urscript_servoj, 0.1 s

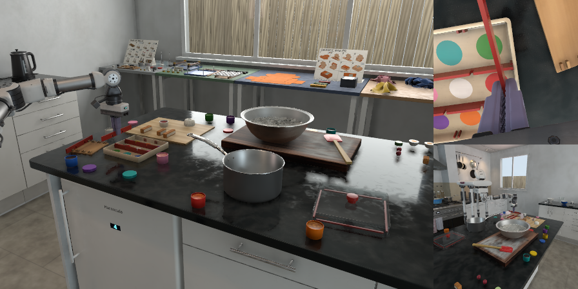R joints -50 98 86 83 83 95 142, 812 77 77, 0 0 -100, -7 100 0, 3. Torso joints 654. Base. Camera -189 -990 557, 80 48 -36, 51 -86 0
servoj([-0.8696, 1.7031, 1.4974, 1.4566, 1.4455, 1.6620, 2.4698])
rq_move(248)
set_torso([0.654])
set_base([0.000, 0.000, 0.0000])

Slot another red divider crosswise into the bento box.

servoj([-0.7749, 1.6942, 1.5134, 1.4017, 1.4631, 1.6454, 2.4853])
rq_move(255)
